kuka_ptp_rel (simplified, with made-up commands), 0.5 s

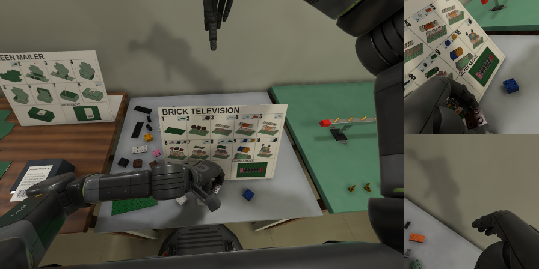R joints 110 22 -79 83 -108 91 -121, 560 -63 436, 0 0 -100, 100 0 0, 96, tips 15 -12 123, 21 106 124, 4 106 125, -13 107 122, -28 104 102. L joints 44 26 -79 133 25 -76 60, 255 -59 105, -16 -20 -96, -77 63 0, 26, tips 15 -26 124, 23 -67 125, 7 -67 125, -10 -41 57, -22 -41 52. Torso joints 294. Base. Camera 86 -6 635, 58 -4 -81, -7 -100 0

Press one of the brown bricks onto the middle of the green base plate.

R: PTP_REL {A1 -0.02, A2 -0.02, A3 -0.01, A4 -0.08, A5 -0.01, A6 -0.04, A7 -0.06}
L: PTP_REL {A1 -0.05, A2 5.37, A3 1.65, A4 1.70, A5 2.57, A6 2.96, A7 -2.08}
L: GRIP(10.7)
L: SET_ring({ring_x -0.4, ring_y -1.1, ring_z -0.8})
